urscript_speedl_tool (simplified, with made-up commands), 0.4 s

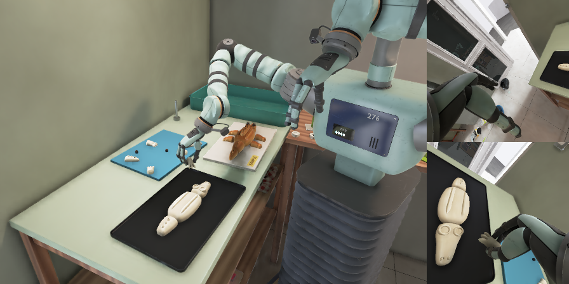R -71 521 834, -1 100 0, -93 -1 -38, 16, tips 13 24 105, 18 52 105, 4 52 106. L 176 208 502, 0 100 0, 74 0 67, 81, tips 13 10 103, 18 -89 104, 3 -90 105. Base. Camera 1474, 1 47 88, 100 -2 0

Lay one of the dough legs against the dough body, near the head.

right: speedl(in_tool([0.142, 0.002, 0.002, 0.02, 0.00, -0.72]), a=5)
right: rq_move(251)
right: set_thumb([0.004, -0.001, 0.002])
right: set_index([0.000, 0.000, 0.000])
right: set_middle([0.000, 0.000, 0.000])
left: speedl(in_tool([0.000, 0.000, 0.000, 0.00, 0.00, 0.00]), a=5)
left: rq_move(0)
left: set_thumb([0.000, 0.000, 0.000])
left: set_index([0.000, 0.000, 0.000])
left: set_middle([0.000, 0.000, 0.000])
set_base([0.000, 0.000, 0.000])
